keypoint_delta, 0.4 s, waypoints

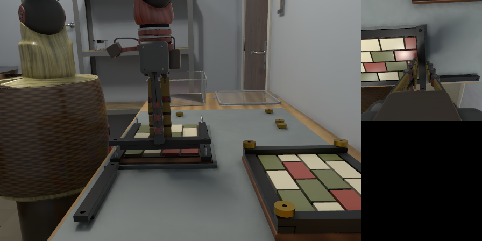R -48 184 648, 0 100 -1, -3 -1 -100, 20. Camera 268, -1 24 97, 100 3 0

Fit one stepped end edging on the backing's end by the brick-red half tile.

R500502500499501493499501509
